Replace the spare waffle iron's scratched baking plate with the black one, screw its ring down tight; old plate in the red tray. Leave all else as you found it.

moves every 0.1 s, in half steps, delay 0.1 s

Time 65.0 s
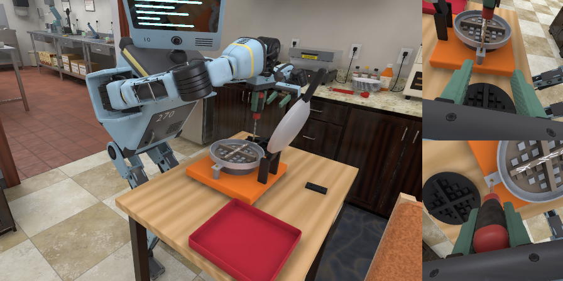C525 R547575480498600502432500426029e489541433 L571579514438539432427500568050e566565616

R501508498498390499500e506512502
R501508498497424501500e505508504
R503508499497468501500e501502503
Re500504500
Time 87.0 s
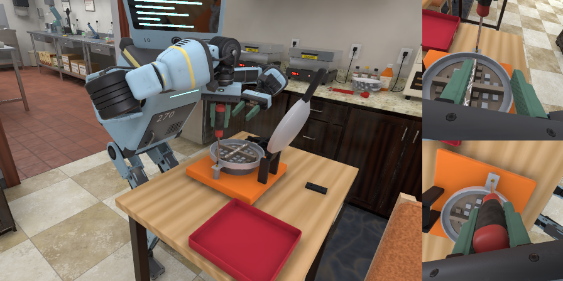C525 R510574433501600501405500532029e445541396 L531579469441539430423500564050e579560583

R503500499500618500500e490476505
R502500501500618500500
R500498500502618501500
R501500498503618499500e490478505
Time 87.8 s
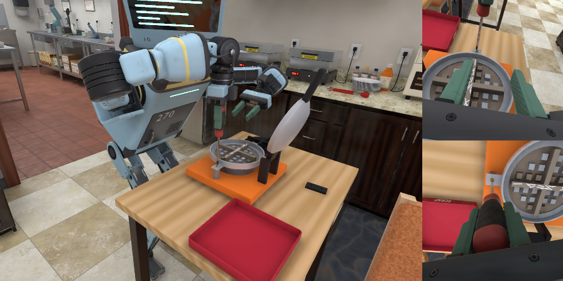C525 R511574433501600499552500586029e441531398 L531579469441539430423500564050e579560583

R499500497500618500500
R498498499500618500500
R498498499500618500500e493474512
R500498500503620499500
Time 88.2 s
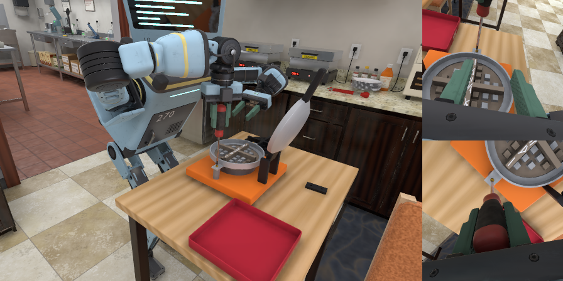C525 R510574432500600498597500524029e440527400 L531579469441539430423500564050e579560583

R500500500501610498500e493474512
R500500500500568500500
R500500500500524500500
R500500500
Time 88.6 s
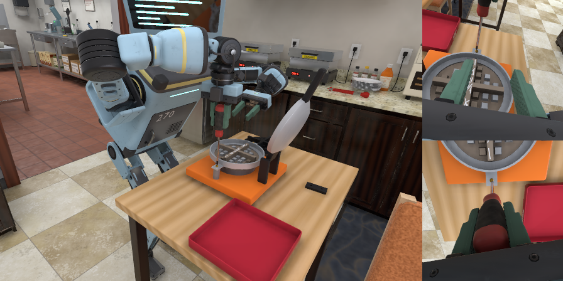C525 R510574432499600498587500451029e439522402 L531579469441539430423500564050e579559583

hold
hold
R499500502
R499504502499500502500e506512496
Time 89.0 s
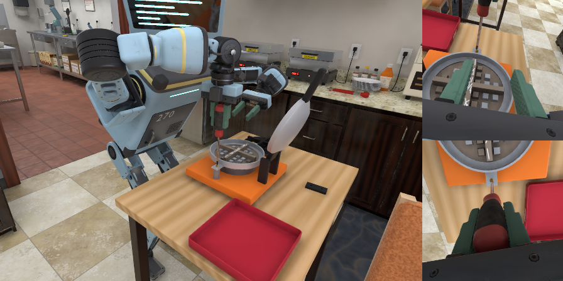C525 R510574432499600498587500451029e439522402 L531579469441539430423500564050e579559583

Re507518492
R501506498
R500508500
R499510502500496500500
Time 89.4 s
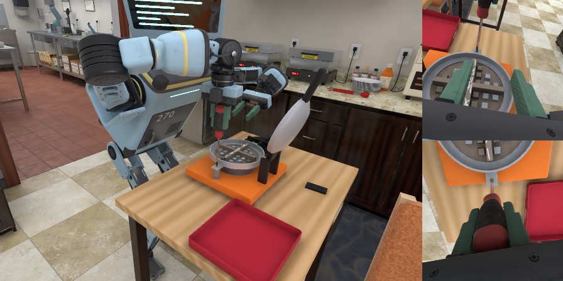C525 R510575432499600498587500451029e440525401 L531579469441539430423500564050e579560583

R500508500500472500500
R501508498499444502500
R501508498499416502500
R501508498499396502500
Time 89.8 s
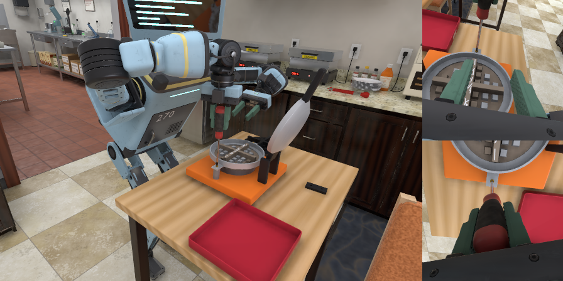C525 R511576432499600498598500478029e441526400 L531579469441539430423500564050e579560583

R500508500500388500500e504526489
R500508500500388500500e503518493
R500508500500386500500
R502508501497386501500e504522491
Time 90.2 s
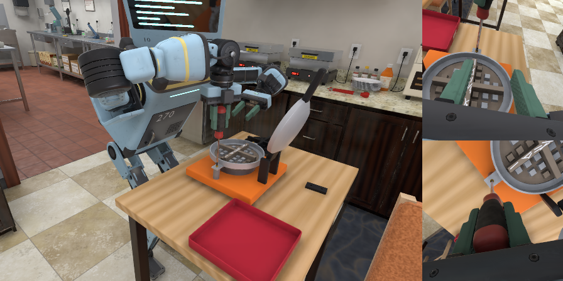C525 R511576433501600498576500566029e442532398 L531579469441539430423500564050e579560583

R502508501498390499500e502514494
R500508500500394500500e502516494
R500508500500394500500e503522493
R500508500500390500500e505522493
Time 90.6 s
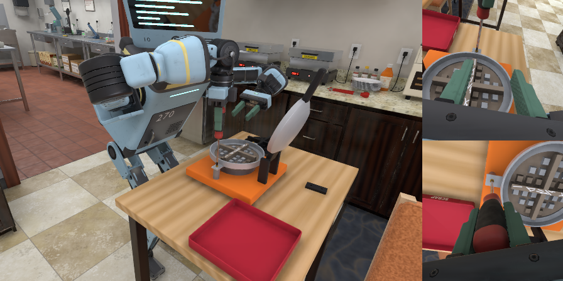C525 R511575433502600500505500600029e442536397 L531579469441539430423500564050e579560583

R502508501498386499500e507522494
R502508501498386499500e508524495
R500506500500386500500e508524495
R500506500500386500500
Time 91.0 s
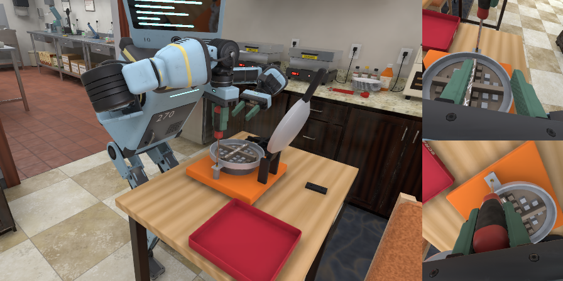C525 R511575433502600501428500570029e444540396 L531579469441539430423500564050e579560583

R500506500498386499500
R500506500498386499500e510522497
R500506500500386500500
R502506501500386500500e511516500
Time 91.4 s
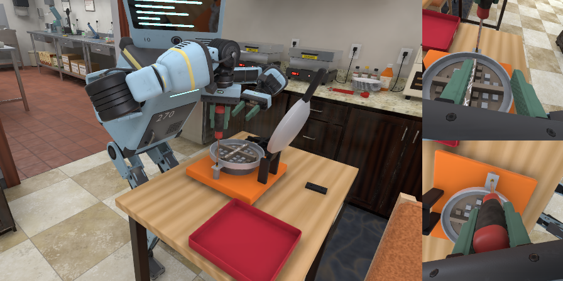C525 R510575433500600502400500503029e446543395 L531579469441539430423500564050e579560583

R502506501500386500500
R502506501500386500500
R501504498501386498500e507518498
R501500498501390498500
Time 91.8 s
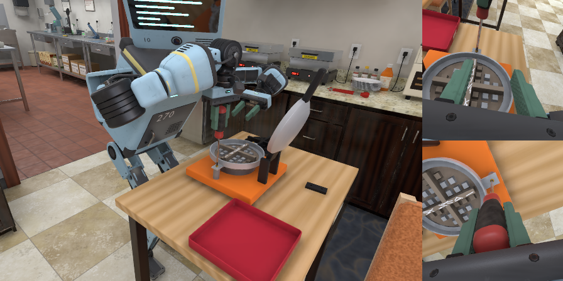C525 R510575433498600501440500420029e449548395 L531579469441539430423500564050e579560583

R502496501501424498500
R502492501500472500500
R502490501503534499500
R499494502501586498500
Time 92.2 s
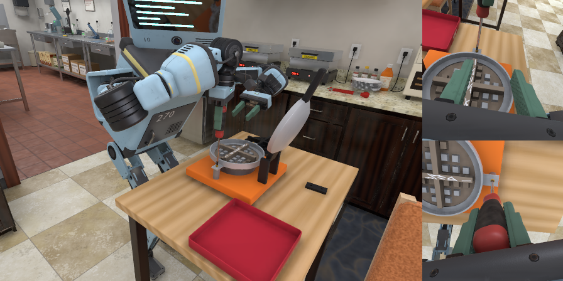C525 R511574433498600501459501409029e450548395 L531579469441539430423500564050e579560583

R500498500500612500500
R500498500502618501500
R500498500502618501500e485482499
R499500502500618500500
